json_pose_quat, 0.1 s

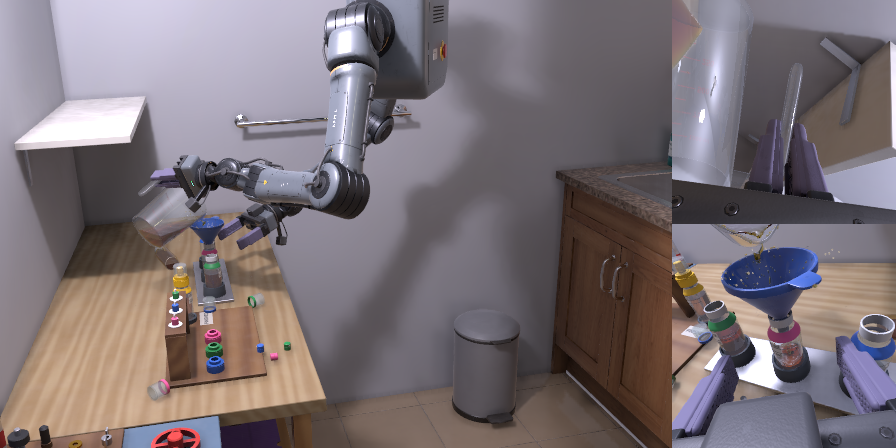R 453 71 106, 51 80 -31, 85 -53 0, 94. L 539 252 316, 99 -4 -11, 11 41 90, 9. Base. Camera -384 1643 717, 31 -90 -31, -95 -31 -3
{"right": {"position": [0.453, 0.071, 0.106], "rotation": [0.283, -0.708, -0.392, -0.515], "gripper": 0.094}, "left": {"position": [0.539, 0.252, 0.316], "rotation": [0.571, 0.415, 0.617, 0.349], "gripper": 0.009}, "base": [0.000, 0.000, 0.000]}

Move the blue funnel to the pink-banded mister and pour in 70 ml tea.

{"right": {"position": [0.453, 0.071, 0.107]}, "left": {"position": [0.539, 0.252, 0.317], "rotation": [0.571, 0.414, 0.616, 0.349], "gripper": 0.000}}
